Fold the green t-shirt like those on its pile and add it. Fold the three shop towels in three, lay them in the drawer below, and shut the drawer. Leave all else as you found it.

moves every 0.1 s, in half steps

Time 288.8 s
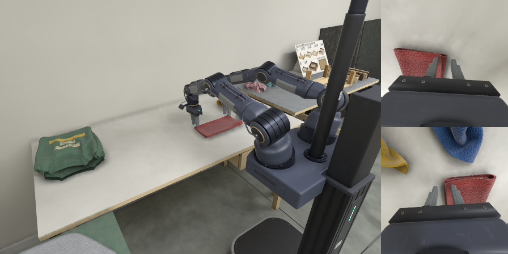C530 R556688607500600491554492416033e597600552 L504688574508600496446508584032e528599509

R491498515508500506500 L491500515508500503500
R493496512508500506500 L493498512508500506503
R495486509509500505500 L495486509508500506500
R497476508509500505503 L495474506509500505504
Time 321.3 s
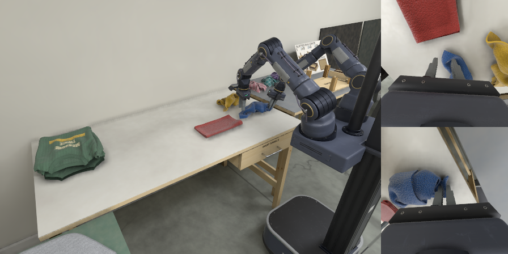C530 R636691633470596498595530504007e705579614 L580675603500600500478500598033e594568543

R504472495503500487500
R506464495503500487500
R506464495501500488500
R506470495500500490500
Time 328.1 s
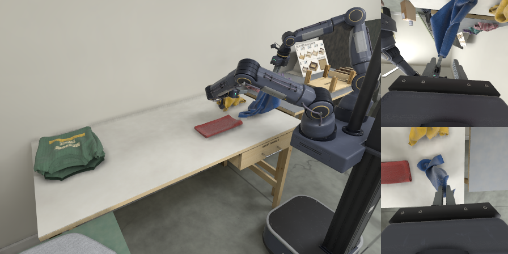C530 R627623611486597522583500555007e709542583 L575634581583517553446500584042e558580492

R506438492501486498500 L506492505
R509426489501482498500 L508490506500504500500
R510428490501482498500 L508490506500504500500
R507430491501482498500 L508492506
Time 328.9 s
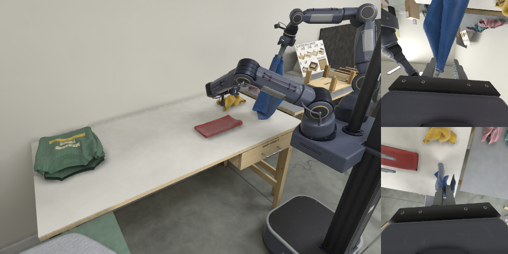C530 R630594607482596520566497575007e716538577 L578631584586516549450500587042e558580495

R509448492501482498500 L508492506501504498500
R508452493501482498500 L506492505
R506458492501482498500 L506490505500504500500
R507468491501482498500 L508490506500504500500
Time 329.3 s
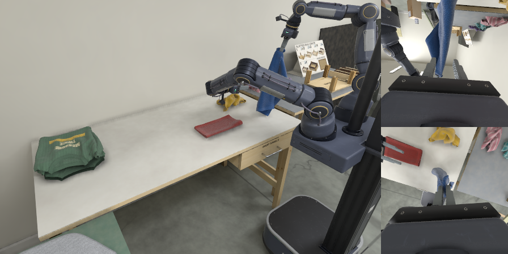C530 R630584606481596518555495583006e717538576 L578629585587515547453500588042e558580497

R507474491503482500500e506502505 L508492506501504498500
R506480492504474498500 L508492503
R508482493502466497500 L509490505500502500500
R506484492502462497500 L508490506500504500500
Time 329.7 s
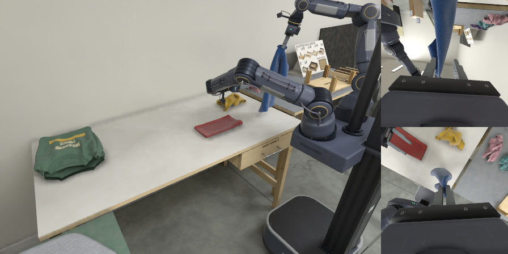C530 R632580604479596516537493593006e719538577 L580627587588514545455500589042e559580499

R506486492504462498500 L508490506501504498500
R506486492504462498500 L506492505501504498500
R507486491502462497500 L506490505
R506486492502462497500 L506490505500502500500
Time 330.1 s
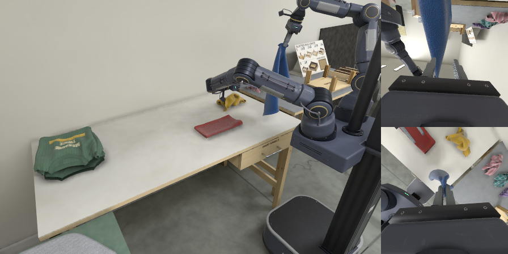C530 R632577603477597512509490599006e720538577 L581626588589513543457500590042e559581501

R506486492502462497500 L509490505501504498500
R506488492504462498500 L509492505501504498500
R506490492504462498500 L508492506501504498500
R507488491502462497500 L506490505
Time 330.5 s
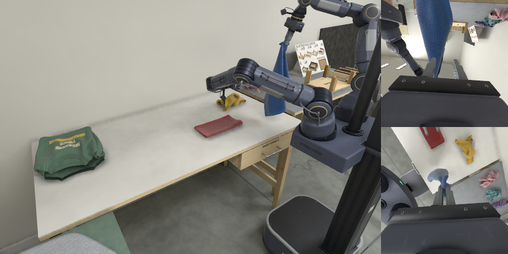C530 R633575601476597508480487597006e721539578 L582624589591512540460500592042e559582503

R507488491502462497500 L506490505500504500500
R506490492505462497500 L506490505500504500500
R508492493504462498500 L508492506
R506492492502462497500 L508492506501504498500
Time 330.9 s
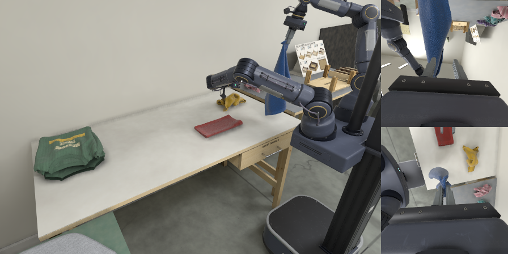C530 R634573600477597504453485587006e721539579 L583623591592512538462500592042e559582504

R506492492502462497500 L509490505
R505492494504462498500 L506492505501504498500
R508492493504462498500 L506490505
R508494493504462495500 L506490505500504500500
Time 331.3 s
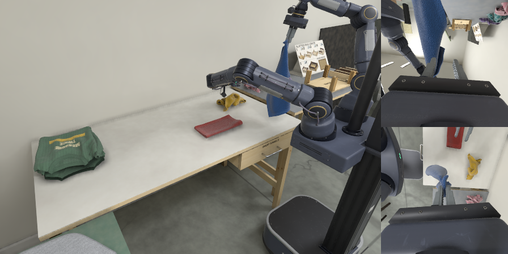C530 R635571598478598500430485570006e720540581 L584621592593510536464500593042e560583506

R508494493504462495500 L508490503
R505494494504460498500 L508492503501504498500
R506496492504462498500 L506492505
R508496493502462497500e489510517 L508492506500502500500
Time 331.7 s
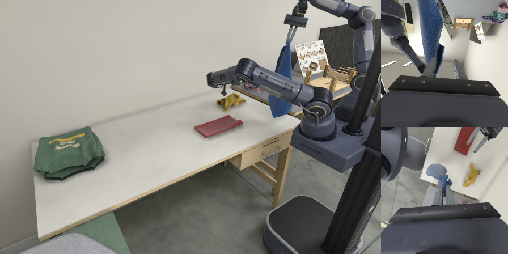C530 R636571597481598497413485547006e719541583 L585619594594510533467500594042e560583508

R506496495502462497500e488512519 L508490506498504499500
R506498495502462497500 L506490505500504497500
R506500495502464497500 L508492503501504498500
R505498497503478500500 L504494501
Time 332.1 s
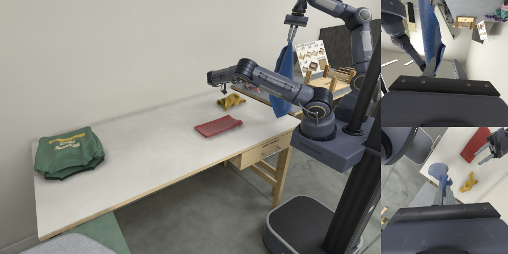C530 R636570597485599494403486522006e717543586 L586618595595509530470500595042e560584510

hold
hold
hold
hold
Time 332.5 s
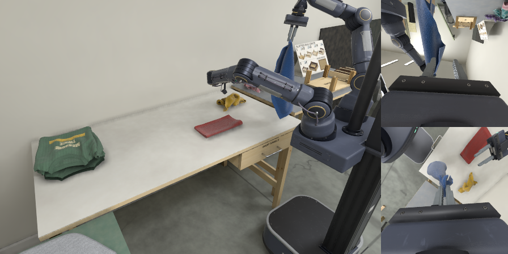C530 R637570597484599494403486521006e717543586 L586618595595509530469500595042e561584510

hold
hold
hold
hold
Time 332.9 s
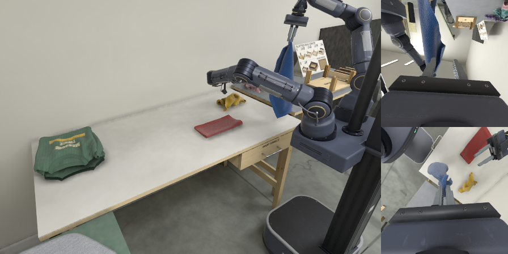C530 R637570597484599494403486521006e717543586 L586618595595509530469500595042e560584510

hold
hold
hold
hold
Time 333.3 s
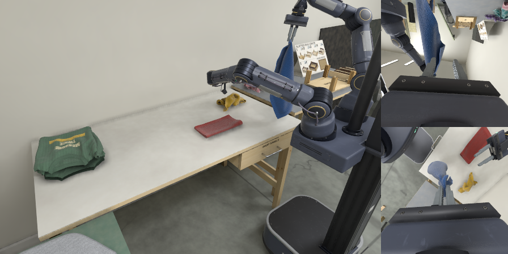C530 R637570597484599494403486521006e717543586 L586618595595509530469500595042e560584510

hold
hold
hold
hold
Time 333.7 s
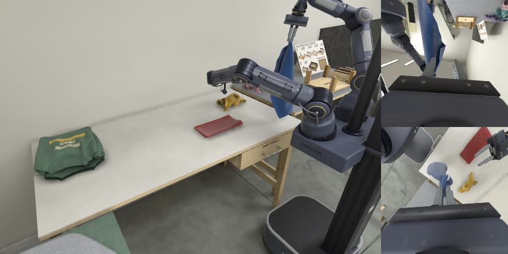C530 R637570597484599494403486521006e717543586 L586618595595509530469500595042e560584510

hold
hold
hold
hold
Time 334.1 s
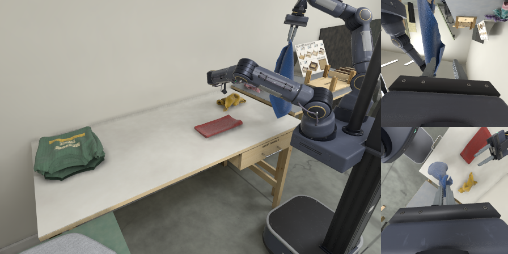C530 R637570597484599494403486521006e717543586 L586618595595509530469500595042e560584510

hold
hold
hold
hold
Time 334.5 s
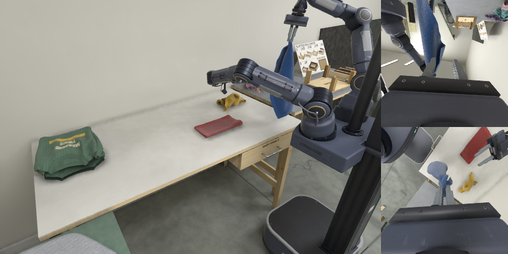C530 R637570597484599494403486521006e717543586 L586618595595509530469500595042e560584510

hold
hold
hold
hold
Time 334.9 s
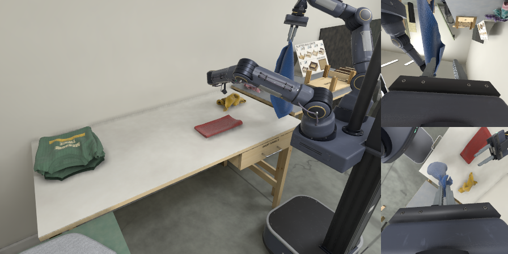C530 R637570597484599494403486521006e717543586 L586618595595509530469500595042e560584510

hold
hold
hold
hold
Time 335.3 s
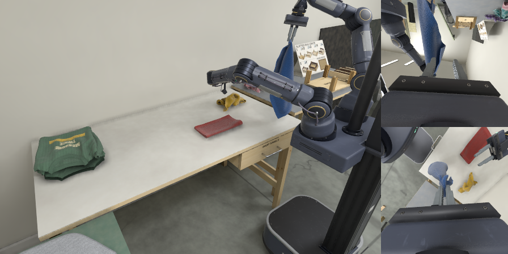C530 R637570597484599494403486521006e717543586 L586618595595509530469500595042e560584510

hold
hold
hold
hold
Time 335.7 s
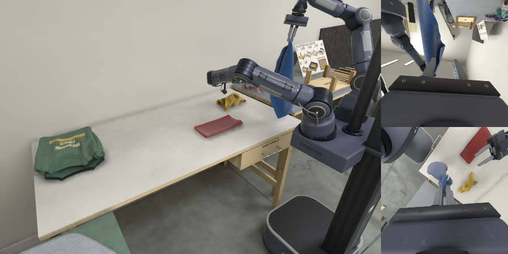C530 R637570597484599494403486521006e717543586 L586618595595509530469500595042e560584510

hold
hold
hold
L520494498500496500500
L536492495500494500500
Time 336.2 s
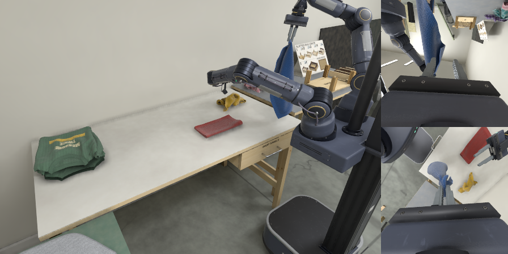C530 R636570597484599494403486521006e717543586 L587618595595508532468500595042e561582510

L548488494500492500500
L555488495500490500496
L561488497500488500500
L560490501500486500494
